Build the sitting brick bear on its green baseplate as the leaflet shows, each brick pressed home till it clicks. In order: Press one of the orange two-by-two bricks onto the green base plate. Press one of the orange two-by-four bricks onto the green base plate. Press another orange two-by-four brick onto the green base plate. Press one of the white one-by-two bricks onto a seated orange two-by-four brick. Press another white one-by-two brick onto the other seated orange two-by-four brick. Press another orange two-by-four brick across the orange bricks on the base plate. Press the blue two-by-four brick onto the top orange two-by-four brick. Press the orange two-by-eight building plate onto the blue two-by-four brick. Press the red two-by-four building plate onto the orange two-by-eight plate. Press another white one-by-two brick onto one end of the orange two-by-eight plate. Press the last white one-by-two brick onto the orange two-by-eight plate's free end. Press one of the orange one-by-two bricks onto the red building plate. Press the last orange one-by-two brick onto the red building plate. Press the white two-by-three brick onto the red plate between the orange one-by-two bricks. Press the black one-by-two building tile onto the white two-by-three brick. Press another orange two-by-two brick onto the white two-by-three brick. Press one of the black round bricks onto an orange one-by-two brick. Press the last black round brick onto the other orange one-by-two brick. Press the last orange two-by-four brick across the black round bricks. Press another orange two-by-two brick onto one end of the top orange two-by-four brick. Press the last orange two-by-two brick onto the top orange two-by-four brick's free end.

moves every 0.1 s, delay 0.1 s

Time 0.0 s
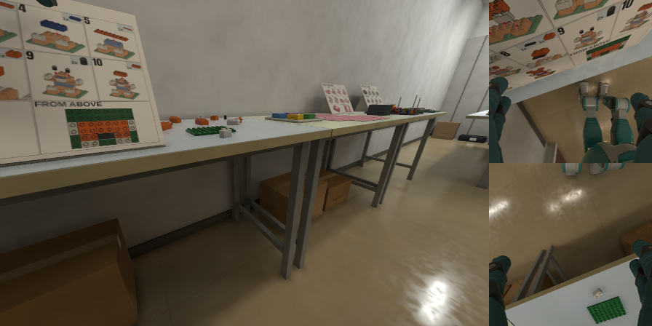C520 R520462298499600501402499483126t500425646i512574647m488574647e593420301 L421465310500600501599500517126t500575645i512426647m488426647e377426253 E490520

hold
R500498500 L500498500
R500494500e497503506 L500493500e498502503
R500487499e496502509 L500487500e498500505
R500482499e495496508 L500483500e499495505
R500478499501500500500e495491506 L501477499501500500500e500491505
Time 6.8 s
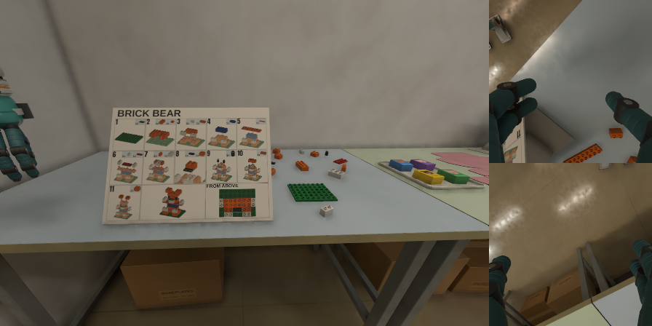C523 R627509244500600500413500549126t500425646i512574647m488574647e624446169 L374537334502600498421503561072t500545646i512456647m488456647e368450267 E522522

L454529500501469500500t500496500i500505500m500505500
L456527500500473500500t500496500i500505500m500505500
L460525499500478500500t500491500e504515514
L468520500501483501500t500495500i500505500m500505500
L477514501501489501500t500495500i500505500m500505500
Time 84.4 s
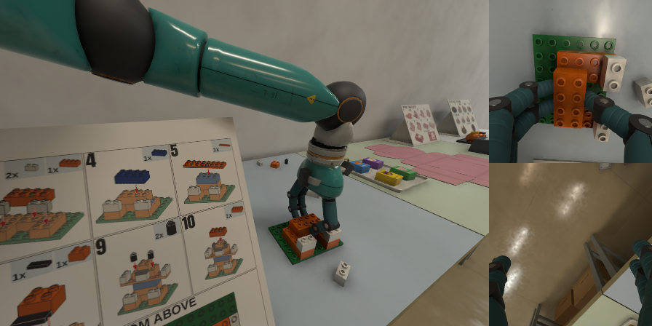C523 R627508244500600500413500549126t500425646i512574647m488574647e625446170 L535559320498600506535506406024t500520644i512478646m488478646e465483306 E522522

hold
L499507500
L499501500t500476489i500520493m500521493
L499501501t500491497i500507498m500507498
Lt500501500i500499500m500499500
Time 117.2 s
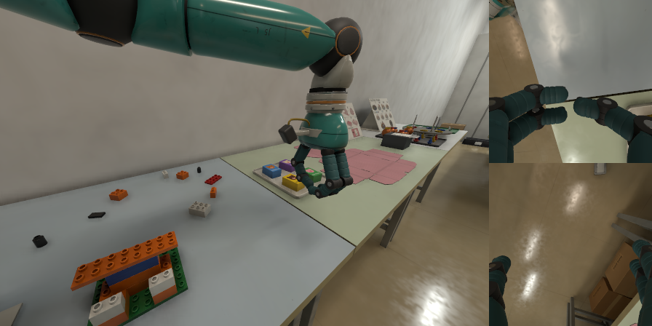C523 R627508244500600500413500549126t500425646i512574647m488574647e624445169 L534540319502600495464505593005t500512629i512490630m488490630e460472308 E521522

B527473484
B524477486
B520481489
B515485491
B510490494
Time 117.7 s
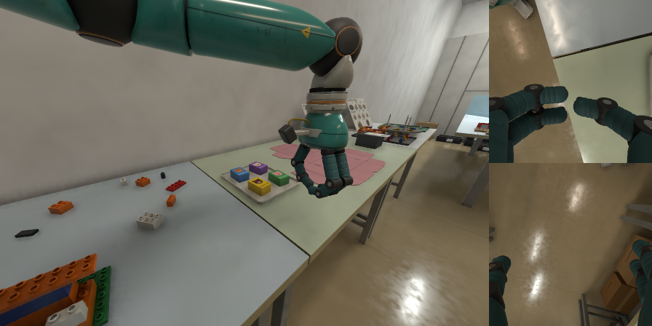C523 R627508244500600500413500549126t500425646i512574647m488574647e625446169 L534540319502600495464505593005t500512629i512490630m488490630e461472309 E521522

B505495497
hold
hold
hold
hold
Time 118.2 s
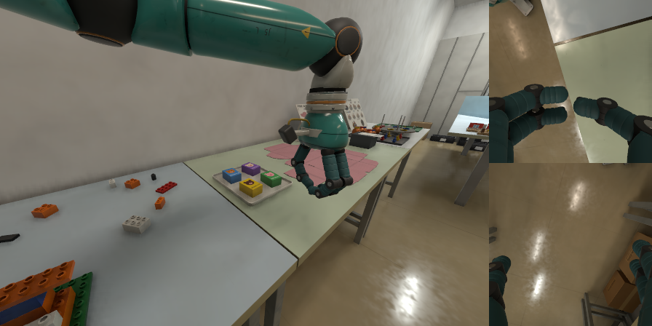C523 R627508244500600500413500549126t500425646i512574647m488574647e625446169 L534540319502600495465505593005t500512629i512490630m488490630e460472309 E522522

L498501501t500501500i500499500m500499500
L485503507500498500500t500509500i500491500m500491500
L471505514500495500500t500517500i500483500m500482500
L460507520500493500500t500516501i500484500
L456507523500492500500
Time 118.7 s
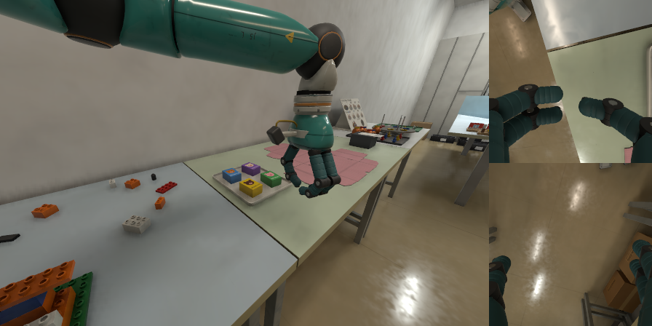C523 R627508244500600500413500549126t500425646i512574647m488574647e624446169 L528541322502600496461505592021t500520630i512482630m488482630e454472310 E521522

L454508524499491500500t500505501
L454508524499490500500m500498500
L454508524500488500500t500500499
L454507524500487500500
L454507524500487501500
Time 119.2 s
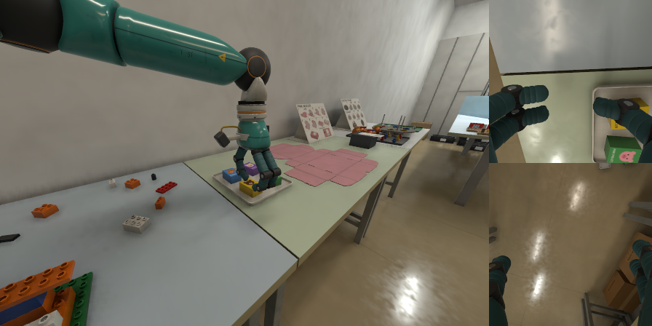C523 R627508244500600500413500549126t500425646i512574647m488574647e624446169 L501546336503600496443505582042t500530630i512471630m488471630e429473311 E522522

L453508525500487501500
L454508524500487500500
L454508524500487500500
L454508525500487500500
L454508524500487500500
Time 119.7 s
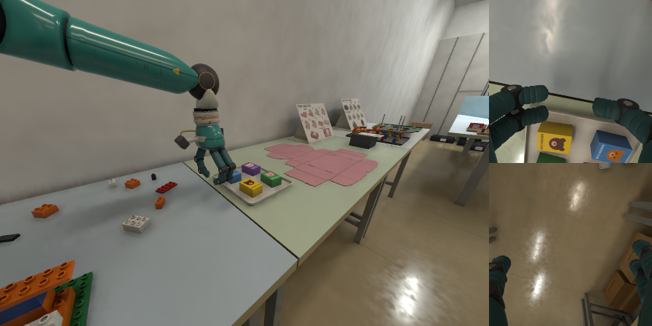C523 R627508244500600500413500549126t500425646i512574647m488574647e624446169 L475550350504600496424506565041t500530630i512471630m488471630e414474308 E522522

L454508524500487501500
L453508525501488501500
L454507525501490500500
L454508523500490500500
L458507522500492500500
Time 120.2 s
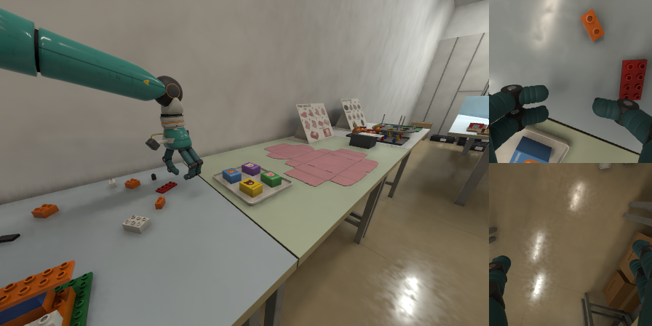C523 R627508244500600500413500549126t500425646i512574647m488574647e624446169 L450554363505600497412506547041t500530630i512471630m488471630e407476305 E522522

L463508519501494501500
L475512514501496501500
L486516508500497500500
L495512503500499500500
hold
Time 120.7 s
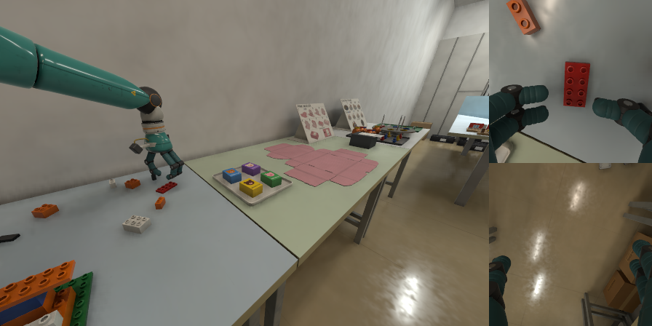C523 R627508244500600500413500549126t500425646i512574647m488574647e624446169 L436560371505600497408506538041t500530630i512471630m488471630e408481305 E522522

L500500500
hold
L500502500
L500511500
L500520500501501500500
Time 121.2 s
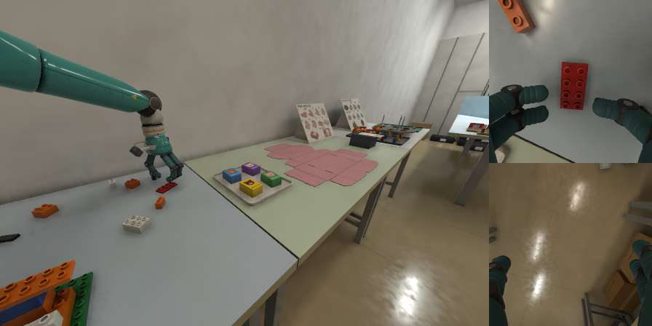C523 R627508244500600500413500549126t500425646i512574647m488574647e624446169 L435563371505600498408505539041t500530630i512471630m488471630e409482305 E522522

L500522500
L500517500
L500509500
hold
hold
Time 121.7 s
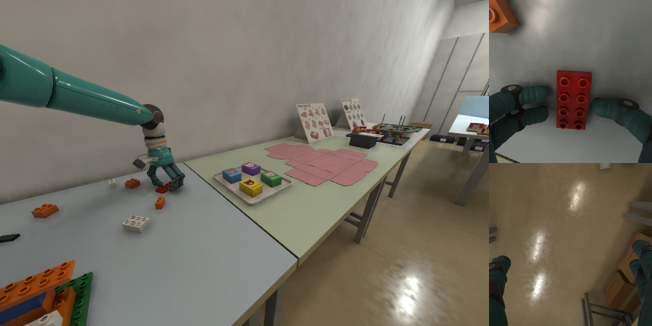C523 R627508244500600500413500549126t500425646i512574647m488574647e624446169 L435570371505600498408505540041t500530630i512471630m488471630e411486305 E522522

L500500500t500495500i500504500m500504500
Lt500494500i500505500m500505500
Li500505500m500505500
Li500505500m500505500
Lt500498500i500505500m500505500
Lt500498500i500505500m500505500
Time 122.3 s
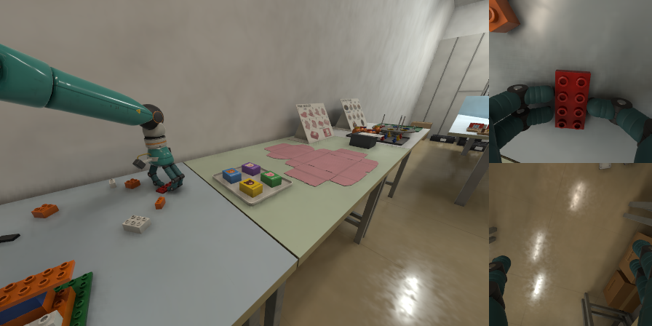C523 R627508244500600500413500549126t500425646i512574647m488574647e624446169 L436570371505600499408505539029t500524630i512478630m488477630e411486305 E522522

Lt500497500i500505500m500505500
Lt500500499i500500499m500500499
Lt500498498i500501499m500501499
hold
Lt500497499i500503500m500503500
hold
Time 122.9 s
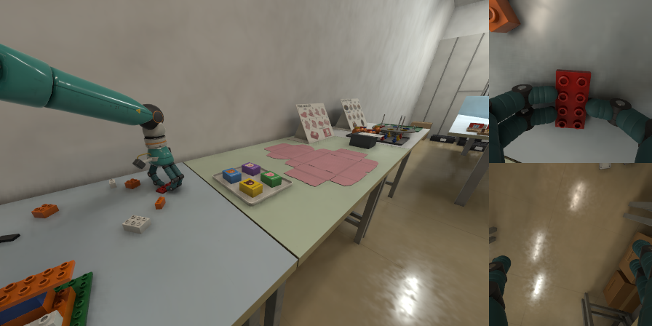C523 R627508244500600500413500549126t500425646i512574647m488574647e624446169 L436570371505600499408505539025t500523629i512481630m488480630e411486305 E522522

Li500503499
Lm500503499
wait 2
L500500500
L500499500
L500498500
L500496500
L500494500t500495499i500504499m500504499
L500492500
L500489500t500494498i500505499
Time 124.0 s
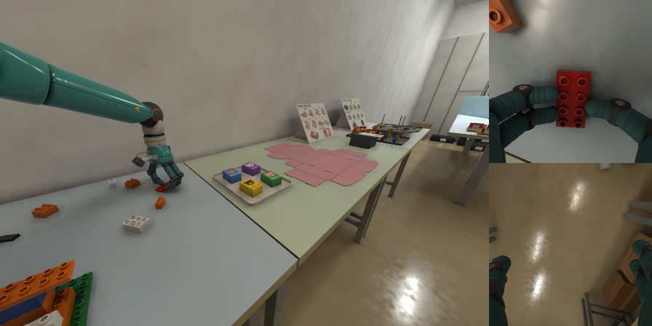C523 R627508244500600500413500549126t500425646i512574647m488574647e624446169 L435568371505600499408505539025t500523629i512481630m488481630e410485305 E522522

L500485500i500505498m500505498
L500479500t500494497
L500477500
L500485500
R500500500 L500495500499500500500
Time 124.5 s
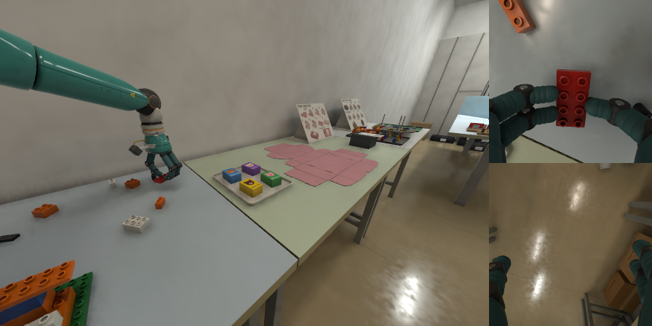C523 R627508244500600500413500549126t500425646i512574647m488574647e624446169 L435558371505600499408505540025t500523630i512481631m488481631e406479304 E522522

hold
hold
B499500501
B496496509
B491488524
